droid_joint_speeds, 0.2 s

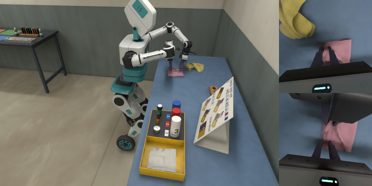R joints 101 -15 -97 83 -86 78 -86, 354 176 24, 13 7 -99, 8 -99 -6, 26. L joints 112 33 -117 95 -66 82 60, 443 176 26, -16 4 -99, 9 -99 -6, 26. Torso joints 281. Base. Camera 414 -1517 888, -18 80 -57, 98 21 -1

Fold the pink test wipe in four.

[-0.05, -0.05, 0.03, -0.11, 0.00, -0.06, -0.08, 0.80, 0.03, 0.04, -0.06, 0.03, -0.06, 0.06, -0.01, 0.80, 0.000, 0.000, 0.000, 0.00]
